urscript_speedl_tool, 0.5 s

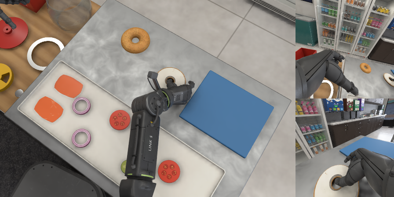R 95 859 378, 6 71 70, 100 0 -8, 35, tips 13 7 105, 13 72 105, 5 37 62, -8 33 56, -18 33 50. L -366 647 501, 75 63 -21, -19 -10 -98, 81, tips 13 10 103, 18 -89 104, 3 -89 105, -11 -90 102, -24 -88 86. Base. Camera 1765, -1 94 35, 100 1 0

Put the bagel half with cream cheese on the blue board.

speedl(in_tool([-0.008, 0.001, 0.011, -0.02, -0.01, 0.00]), a=5) # right
rq_move(153) # right
set_thumb([-0.001, 0.006, 0.001]) # right
set_index([0.000, -0.006, 0.000]) # right
set_middle([0.000, 0.000, 0.000]) # right
set_ring([0.000, 0.000, 0.000]) # right
set_little([0.000, 0.000, 0.000]) # right
speedl(in_tool([0.000, 0.000, 0.000, 0.00, 0.00, 0.00]), a=5) # left
rq_move(0) # left
set_thumb([0.000, 0.000, 0.000]) # left
set_index([0.000, 0.000, 0.000]) # left
set_middle([0.000, 0.000, 0.000]) # left
set_ring([0.000, 0.000, 0.000]) # left
set_little([0.000, 0.000, 0.000]) # left
set_base([0.000, 0.000, 0.000])
